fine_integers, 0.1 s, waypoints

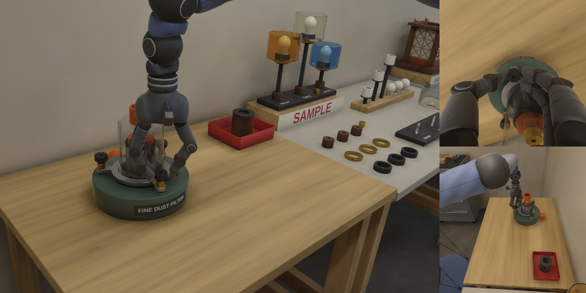R 814 8 901, -1 0 -100, 80 60 -1, 33, tips 0 -28 177, 15 27 178, -15 27 178. Camera 387 713 1345, 35 -83 -43, -91 -41 7
81359,811,90115,-14100,-27984,46,3251,0,-2804,17658,1517,2706,17813,-1517,2688,17848

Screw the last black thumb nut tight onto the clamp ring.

81339,864,94589,-14040,-28041,89,3232,0,-2904,17658,1517,2677,17838,-1517,2706,17759
